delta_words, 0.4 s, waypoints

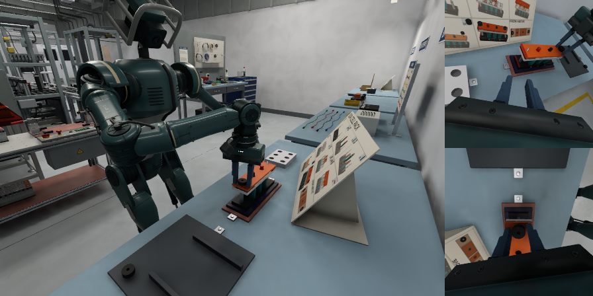R 62 327 530, 0 100 0, -91 0 41, 32. L 130 305 801, 22 59 -77, -90 -19 -40, 28. Base. Camera 428, 0 38 92, 100 -1 0

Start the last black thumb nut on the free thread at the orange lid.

R up 7 away 1 tipaway 0 open 7 L right 0 B500500500
